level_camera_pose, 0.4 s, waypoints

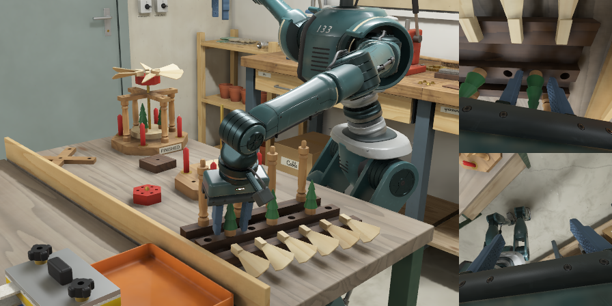R -29 140 1818, 0 100 0, -28 0 96, 110. L 4 457 938, -9 96 28, -95 0 -31, 42. Base. Camera 500, 0 32 95, 100 -1 0
R493535705500600500472500596110 L501614484491596528405500469042 B500500500

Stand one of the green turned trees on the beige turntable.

L501614484491596528405500469000
